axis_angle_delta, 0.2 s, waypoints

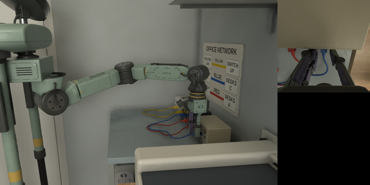R 821 -82 53, 0 0 -100, -2 -100 0, 29. Base. Camera 471 -937 441, 12 96 -23, 99 -13 -2

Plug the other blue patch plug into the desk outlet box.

position: -0.6 0.0 1.3; rotation: -0.03 -0.40 0.92 0.1
base: -0.1 0.0 0.0
